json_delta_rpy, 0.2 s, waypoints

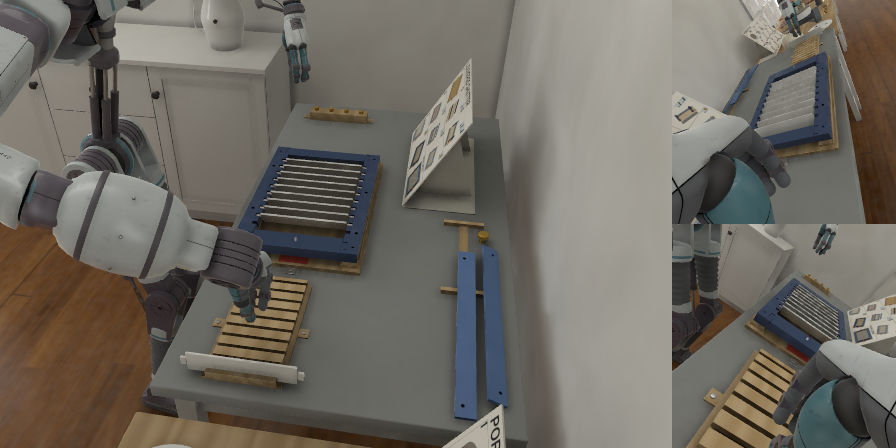R 460 -505 905, 1 1 -100, 1 100 1, 13, tips 21 41 153, 29 75 155, 6 75 154. L 342 432 992, 1 0 -100, -46 89 0, 50, tips 22 -23 153, 29 -93 155, 6 -93 154. Base. Camera 757 -1329 1736, -13 80 -59, 99 16 0

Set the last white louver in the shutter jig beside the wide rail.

{"right": {"position": {"x": -1.8, "y": -58.2, "z": -8.0}, "rotation": {"roll": -3.6, "pitch": 0.4, "yaw": 0.0}, "thumb": {"thumb_x": 0.0, "thumb_y": 0.1, "thumb_z": 0.0}, "index": {"index_x": 0.0, "index_y": 0.1, "index_z": 0.0}, "middle": {"middle_x": 0.0, "middle_y": -0.1, "middle_z": 0.0}}, "left": {"position": {"x": 0.2, "y": -0.2, "z": 0.1}, "thumb": {"thumb_x": 0.1, "thumb_y": -0.1, "thumb_z": 0.0}}}
